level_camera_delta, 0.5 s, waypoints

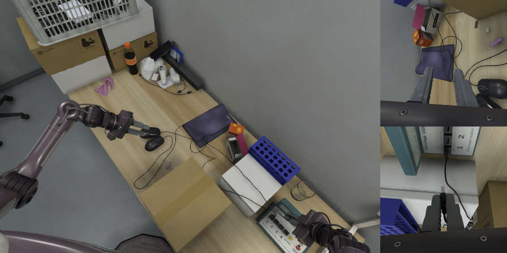R 406 893 148, -30 82 49, -72 14 -68, 7. L -168 810 473, 79 60 9, -54 77 -34, 28. Base. Camera 1080, 3 85 52, 100 -3 0

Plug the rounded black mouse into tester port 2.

R505580497497508505493 L500500500500500500500 B500500500
